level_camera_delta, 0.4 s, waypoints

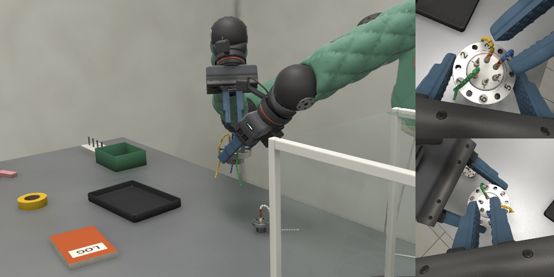R 45 239 1094, 0 81 -59, -100 -1 -1, 14. L 45 306 1079, -57 70 43, 60 0 80, 70. Camera 439, -1 25 97, 100 4 0

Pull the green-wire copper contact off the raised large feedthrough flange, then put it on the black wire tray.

R500520474499500501500 L501498500500500500490
